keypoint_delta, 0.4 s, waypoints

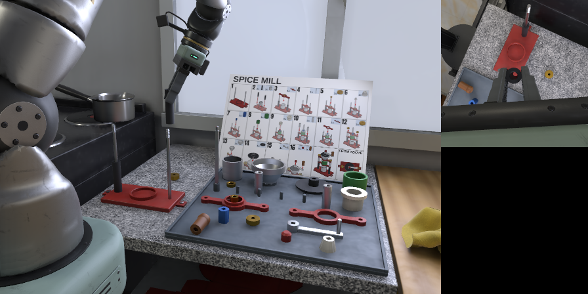R -114 161 883, -44 89 -9, -22 -1 98, 19. Camera 414, 0 30 95, 100 -1 0

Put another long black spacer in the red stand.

R498492470497499508501499490
